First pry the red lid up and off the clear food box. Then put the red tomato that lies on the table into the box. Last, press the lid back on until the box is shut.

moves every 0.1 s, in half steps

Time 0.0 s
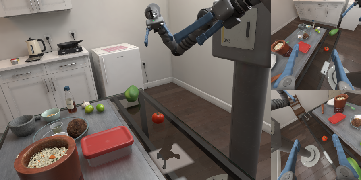C521 R527546525501558419401510506124e568576605 L540532423433556550570524567124e612558341

hold
Re509492509
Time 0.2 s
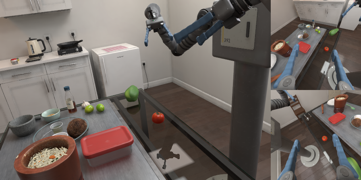C521 R527546525501558419401510506124e568576605 L540532423433556550570524567124e612558341

Re520478523
Re530464535
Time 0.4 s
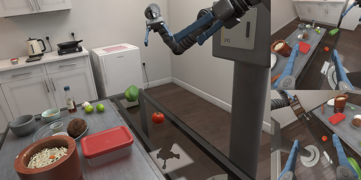C521 R527546525501558419401510506124e569574606 L540532423433555550570524567124e612558342

Re534458539
Re534454539
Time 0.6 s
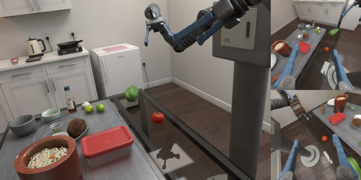C521 R527546525501559419401510506124e572570610 L540532423433555550570524567124e612558342

Re533454536
Re533454534
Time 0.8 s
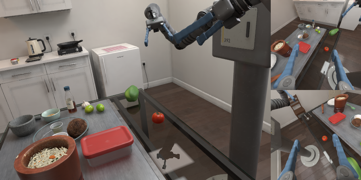C521 R527546525501559419401510506124e575566613 L540532423433555550570524567124e612558341

Re532452531
Re531452528
